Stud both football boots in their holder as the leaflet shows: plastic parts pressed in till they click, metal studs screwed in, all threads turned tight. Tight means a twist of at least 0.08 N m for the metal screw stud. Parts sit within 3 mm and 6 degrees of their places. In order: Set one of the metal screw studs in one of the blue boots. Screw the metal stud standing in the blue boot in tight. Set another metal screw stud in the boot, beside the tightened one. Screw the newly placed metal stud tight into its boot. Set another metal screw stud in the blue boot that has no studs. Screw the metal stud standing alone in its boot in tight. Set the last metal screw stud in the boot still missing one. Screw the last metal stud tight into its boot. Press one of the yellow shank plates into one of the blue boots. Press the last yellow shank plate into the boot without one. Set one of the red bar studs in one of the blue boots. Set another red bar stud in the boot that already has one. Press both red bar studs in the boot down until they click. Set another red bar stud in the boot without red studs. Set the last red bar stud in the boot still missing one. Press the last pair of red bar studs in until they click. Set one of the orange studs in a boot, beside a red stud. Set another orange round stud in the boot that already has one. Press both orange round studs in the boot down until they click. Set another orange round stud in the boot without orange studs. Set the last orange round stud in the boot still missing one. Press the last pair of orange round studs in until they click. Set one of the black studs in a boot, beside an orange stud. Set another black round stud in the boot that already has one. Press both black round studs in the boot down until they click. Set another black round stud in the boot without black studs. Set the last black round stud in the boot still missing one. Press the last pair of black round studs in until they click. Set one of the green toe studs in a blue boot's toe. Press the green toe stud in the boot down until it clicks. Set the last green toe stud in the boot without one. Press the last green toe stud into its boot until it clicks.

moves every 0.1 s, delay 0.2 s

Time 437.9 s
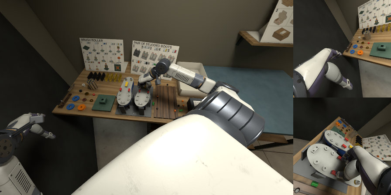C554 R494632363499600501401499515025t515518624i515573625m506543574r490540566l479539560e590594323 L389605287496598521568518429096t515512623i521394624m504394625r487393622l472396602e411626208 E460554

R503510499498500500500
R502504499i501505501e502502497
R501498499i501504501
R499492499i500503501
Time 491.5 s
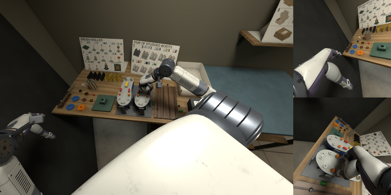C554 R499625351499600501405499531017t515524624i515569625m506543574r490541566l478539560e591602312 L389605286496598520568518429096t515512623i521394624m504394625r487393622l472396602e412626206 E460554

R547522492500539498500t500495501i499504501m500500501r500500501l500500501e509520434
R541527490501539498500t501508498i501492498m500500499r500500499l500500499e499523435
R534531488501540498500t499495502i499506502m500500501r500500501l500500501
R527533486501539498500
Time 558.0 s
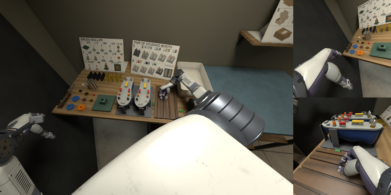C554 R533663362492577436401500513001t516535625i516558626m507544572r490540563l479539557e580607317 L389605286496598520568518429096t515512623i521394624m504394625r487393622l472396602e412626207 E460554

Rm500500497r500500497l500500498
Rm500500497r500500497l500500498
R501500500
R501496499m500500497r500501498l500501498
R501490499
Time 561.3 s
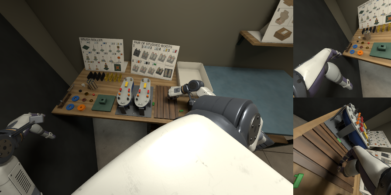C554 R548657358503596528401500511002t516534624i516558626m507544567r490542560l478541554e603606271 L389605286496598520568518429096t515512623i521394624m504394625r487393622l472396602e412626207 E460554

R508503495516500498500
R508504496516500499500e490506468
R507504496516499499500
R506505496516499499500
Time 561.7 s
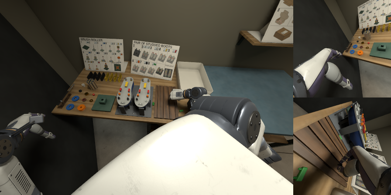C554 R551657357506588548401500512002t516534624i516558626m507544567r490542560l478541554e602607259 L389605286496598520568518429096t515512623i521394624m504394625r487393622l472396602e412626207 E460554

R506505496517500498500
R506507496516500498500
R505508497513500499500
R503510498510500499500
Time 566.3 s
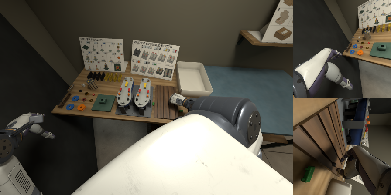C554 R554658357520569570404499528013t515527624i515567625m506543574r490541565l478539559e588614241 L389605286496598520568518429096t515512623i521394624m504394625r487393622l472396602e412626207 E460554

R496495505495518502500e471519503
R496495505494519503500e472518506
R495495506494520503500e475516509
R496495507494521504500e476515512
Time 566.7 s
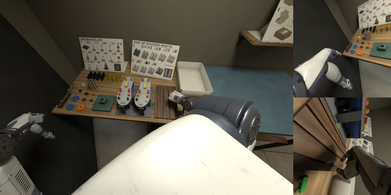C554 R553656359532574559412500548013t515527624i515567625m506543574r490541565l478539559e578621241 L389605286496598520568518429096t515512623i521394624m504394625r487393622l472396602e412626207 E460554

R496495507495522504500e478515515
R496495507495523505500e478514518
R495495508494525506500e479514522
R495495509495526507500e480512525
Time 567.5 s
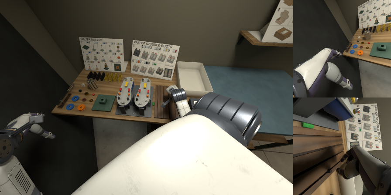C554 R550653363545587520459500591013t515527624i515567625m506543574r490541565l478539559e561631254 L389605286496598520568518429096t515512623i521394624m504394625r487393622l472396602e412626207 E460554

R497499508498531510500e500502532
R498502507499525508500e501500525
R499502504500517505500e502499516
R500501502500509503500e501500508
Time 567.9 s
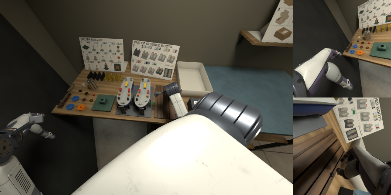C554 R549653365537593500499500600013t515527624i515567625m506543574r490541565l478539559e560633267 L389605286496598520568518429096t515512623i521394624m504394625r487393622l472396602e412626207 E460554

hold
hold
R499500500500500500500
hold
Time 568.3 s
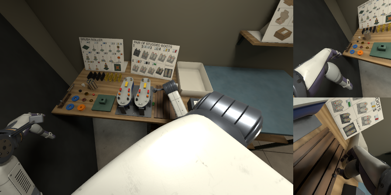C554 R548653366534594496511500599013t515527624i515567625m506543574r490541565l478539559e560633271 L389605286496598520568518429096t515512623i521394624m504394625r487393622l472396602e412626207 E460554

R500501500
R505501494e511497495
R511502486e524492488
R515505481e527491481
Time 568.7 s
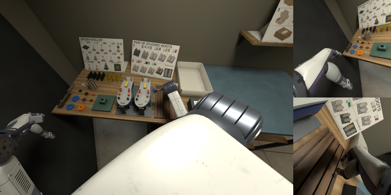C554 R548653366534594496511500599013t515527624i515567625m506543574r490541565l478539559e560633271 L389605286496598520568518429096t515512623i521394624m504394625r487393622l472396602e412626207 E460554

R515511480e520492476
R511516485e516493480
R505517492e512495488
R501516498e509496496
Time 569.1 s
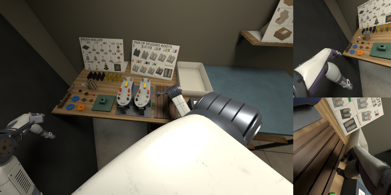C554 R553656359534594496511500599013t515527624i515567625m506543574r490541565l478539559e568630265 L389605286496598520568518429096t515512623i521394624m504394625r487393622l472396602e411626207 E460554

R501513500e508497499
R501508500e507497501
Re504499501
hold
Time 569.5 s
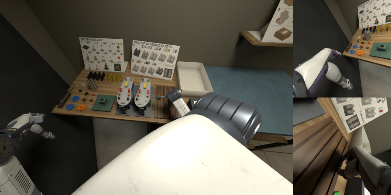C554 R555662358534594496511500599013t515527624i515567625m506543574r490541565l478539559e572628262 L389605286496598520568518429096t515512623i521394624m504394625r487393622l472396602e412626207 E460554

hold
Rt500502500i500498500
Rt500504500i500496500
Ri500496500
Rt499504500i500495500
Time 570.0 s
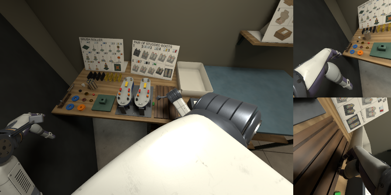C554 R555662358534594496511500599012t515528624i515566625m506543574r490541565l478539559e573628262 L389605286496598520568518429096t515512623i521394624m504394625r487393622l472396602e412626207 E460554

Rt499503500i500495500
Rt500503500i501495500
Rt500504500i501495500
Rt500504500i500495500
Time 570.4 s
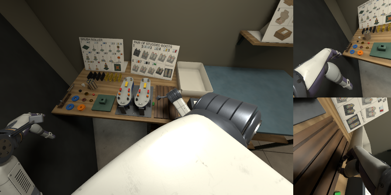C554 R555662358534594496511500599004t515533624i516559626m506543574r490541565l478539559e573628262 L389605286496598520568518429096t515512623i521394624m504394625r487393622l472396602e412626207 E460554

Rt500499500i500499500
Rt501504499i501495498
Rt501508497i501491496m500500497r500500497l501500497
Rt501511497i501491497
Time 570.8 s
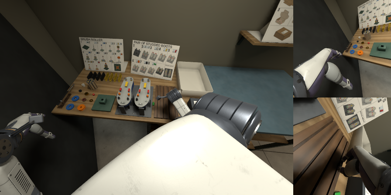C554 R555662358534594496511500599003t515533625i516558626m506544574r490541565l478539559e573628262 L389605286496598520568518429096t515512623i521394624m504394625r487393622l472396602e412626207 E460554

Rm500500497r500500497
Rm500500497r500500497l501501498
Ri502491497m500500497l501501498
Rm500500497r500500497l500500498
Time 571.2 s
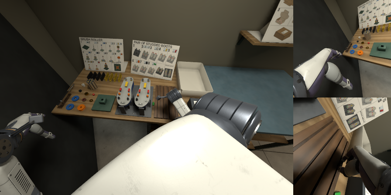C554 R555662358534594496511500599000t515535624i516557625m506544571r490541562l479539557e573628262 L389605286496598520568518429096t515512623i521394624m504394625r487393622l472396602e412626207 E460554

Rm500500497r500500497l500500498
hold
R500499500m500500497r500501498l500501498
R500493500
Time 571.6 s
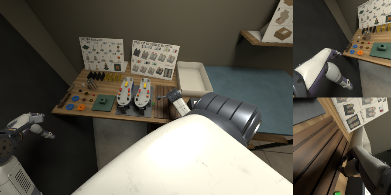C554 R555662358534594496511500599000t515535624i517557625m506544567r490541559l479540554e573628262 L389605286496598520568518429096t515512623i521394624m504394625r487393622l472396602e412626207 E460554

R498485500m500500497r500501498l500501498
R491477498501499500500
R481473494500497500500
R468469490500494499500m500501499r499501499l500501499
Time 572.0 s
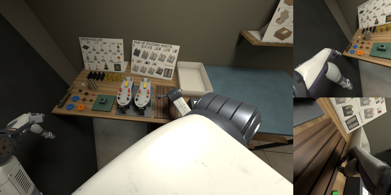C554 R554658358534594496511500599000t515535624i517557625m506544564r490542557l478541552e573628263 L389605286496598520568518429096t515512623i521394624m504394625r487393622l472396602e412626207 E460554

R460466488500493499500
R454466487500493500500e484506519
R453469486499493500500e480507523
R452471486499493500500
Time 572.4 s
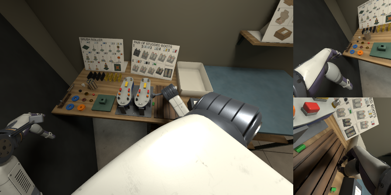C554 R541646354535594500503499600001t515535624i517557625m506545563r490542556l478542551e570630266 L389605286496598520568518429096t515512623i521394624m504394625r487393622l472396602e412626207 E460554

R451472485500492500500
R450473485500492500500
R449476484499492499500
R447480484499492499500
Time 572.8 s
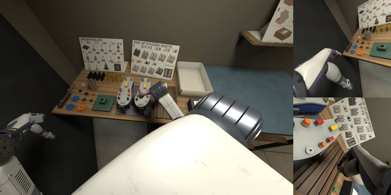C554 R522635349535594503493499600001t515535624i517557625m506545563r490542556l478542551e561633275 L389605286496598520568518429096t515512623i521394624m504394625r487393622l472396602e412626207 E460554

R450488485499492500500
R459501488500493500500
R473510492500494500500
R487510495
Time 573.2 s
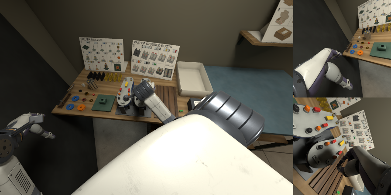C554 R503628343535593506482500598001t515535624i517557625m506545563r490542556l478542551e547634284 L389605286496598520568518429096t515512623i521394624m504394625r487393622l472396602e412626207 E460554

hold
R500501500
hold
hold
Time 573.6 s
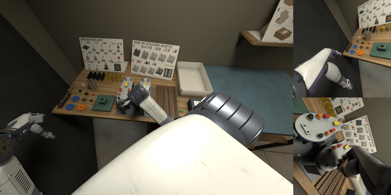C554 R497631341535593508478500598001t515535624i517557625m506545563r490542556l478542551e544635282 L389605286496598520568518429096t515512623i521394624m504394625r487393622l472396602e411626207 E460554

R499501500501500501500
R499503500503499502500
R499505500504499502500t502509497r500501500
R500506500
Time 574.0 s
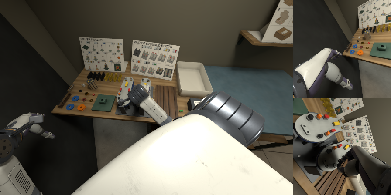C554 R497631341534594509478498597001t515535624i517557625m506545563r490542556l478542551e545635281 L389605286496598520568518429096t515512623i521394624m504394625r487393622l472396602e412626207 E460554

R500506500
R500505500
R500504500
hold
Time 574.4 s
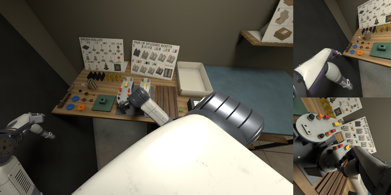C554 R497633342533594512477495597001t515535624i517557625m506545563r490543556l478542550e546635280 L389605286496598520568518429096t515512623i521394624m504394625r487393622l472396602e412626207 E460554

hold
hold
R500500500e501499504
R500498500
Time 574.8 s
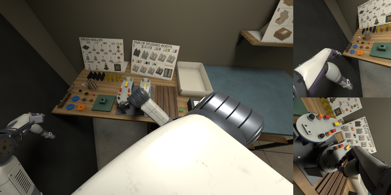C554 R497633342533594512477495597001t515535624i517557625m506545563r490543556l478542550e547635280 L389605286496598520568518429096t515512623i521394624m504394625r487393622l472396602e412626207 E460554

R500498500
hold
R500499500
hold
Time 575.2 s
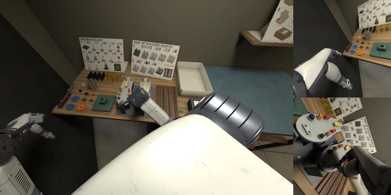C554 R497633341533594512477496597001t516535624i517557625m506545563r490543556l478542550e547635280 L389605286496598520568518429096t515512623i521394624m504394625r487393622l472396602e412626207 E460554

hold
R501499501
R502498501500501501500
R503497500
hold
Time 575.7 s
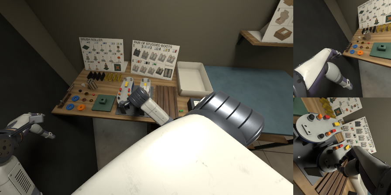C554 R497632342533594512477496597001t516535624i517557625m506545563r490543556l478542550e547635281 L389605286496598520568518429096t515512623i521394624m504394625r487393622l472396602e412626207 E460554

R501501500
R500504500
R500505500
R500505500
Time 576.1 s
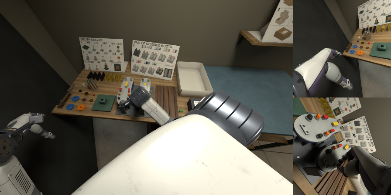C554 R498632342532594512478495597001t516535624i517557625m506545563r490543556l478542550e547635281 L389605286496598520568518429096t515512623i521394624m504394625r487393622l472396602e412626207 E460554

R500504500
hold
hold
hold
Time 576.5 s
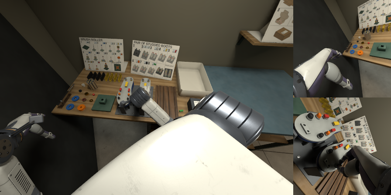C554 R498633342532594512478495597001t515535624i517557625m506545563r490543556l478542550e548635280 L389605286496598520568518429096t515512623i521394624m504394625r487393622l472396602e412626207 E460554

R500500500
R500498500
R500498500
hold
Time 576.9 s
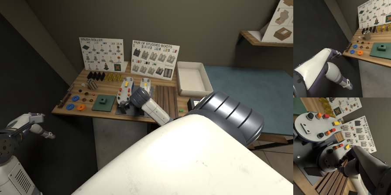C554 R498633342532594512478495597001t515535624i517557625m506545563r490543556l478542550e548635280 L389605286496598520568518429096t515512623i521394624m504394625r487393622l472396602e412626207 E460554

R500499500
hold
hold
hold
R499498499500499501500
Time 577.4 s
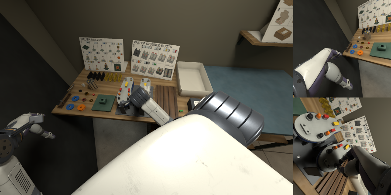C554 R498633342532594512478496597001t516535624i517557625m506545563r490543556l478542550e547635280 L389605286496598520568518429096t515512623i521394624m504394625r487393622l472396602e412626207 E460554

R498497499
hold
R499501500
R500504500
R500505500
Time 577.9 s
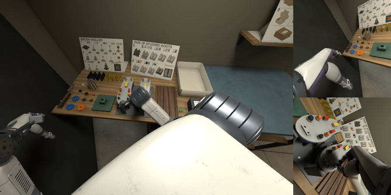C554 R497632341531594512477495597001t516535624i517557625m506545563r490543556l478542550e547635280 L389605286496598520568518429096t515512623i521394624m504394625r487393622l472396602e412626207 E460554

R500505500
R500504500
hold
hold
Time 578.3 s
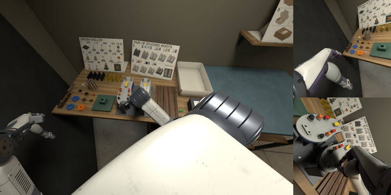C554 R497633341531594512477495597001t515535624i517557625m506545563r490543556l478542550e548635279 L389605286496598520568518429096t515512623i521394624m504394625r487393622l472396602e412626207 E460554

R500500501
hold
hold
R500501500
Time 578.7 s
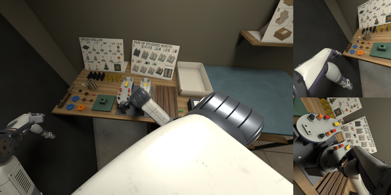C554 R497633341531594512477495597001t515535624i517557625m506545563r490543556l478542550e548635279 L389605286496598520568518429096t515512623i521394624m504394625r487393622l472396602e412626207 E460554

hold
hold
R500499500
R500498500
